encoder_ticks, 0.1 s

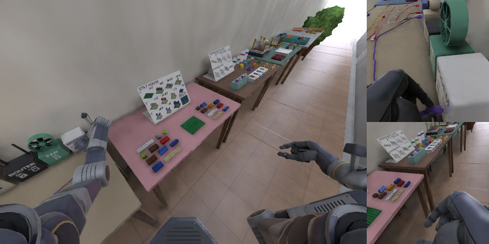R joints 51 20 19 124 52 -113 20, 358 -383 260, 45 56 -69, 78 -63 0, 9, tips 15 30 124, 15 64 126, 6 44 74, -10 40 66, -22 39 59. L joints 28 52 -12 31 -40 -83 142, 532 596 43, 31 46 -83, 83 -56 -1, 0, tips 13 -36 123, 16 -57 126, 7 -45 63, -10 -43 56, -22 -42 51. Torso joints 610. Base. Head 0 46. Camera 110 -1 673, 70 0 -72, 0 -100 0
2633,2280,2262,3461,2645,768,2274,9,15,30,124,15,64,126,6,44,74,-10,40,66,-22,39,59,2366,2635,1914,2399,1595,1106,3666,0,13,-36,123,16,-57,126,7,-45,63,-10,-43,56,-22,-42,51,610,0,0,2048,2048,2569

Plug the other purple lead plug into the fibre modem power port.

2632,2280,2261,3462,2644,768,2276,9,16,30,124,15,64,125,6,44,75,-10,40,66,-21,39,59,2358,2672,1919,2334,1595,1119,3698,0,19,-61,113,21,-30,113,7,-45,63,-10,-43,56,-21,-42,50,610,0,0,2048,2048,2569
